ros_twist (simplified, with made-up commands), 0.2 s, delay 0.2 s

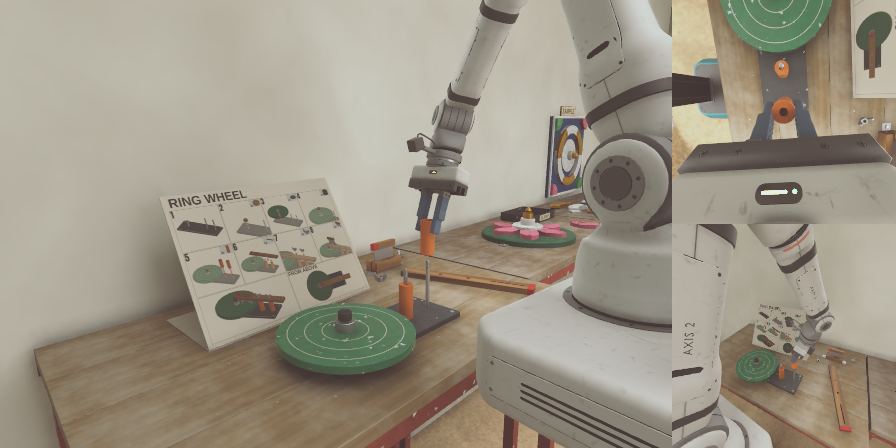R 438 -27 184, -3 34 -94, 100 8 0, 25. Base. Camera -136 612 370, 80 -57 -20, -59 -81 -3

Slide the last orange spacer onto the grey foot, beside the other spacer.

twist: {linear: {x: 0.002, y: -0.001, z: 0.000}, angular: {x: 0.00, y: 0.00, z: 0.00}}
gripper: {position: 0.001}
cmd_vel: {linear: {x: 0.000, y: 0.000}, angular: {z: 0.00}}
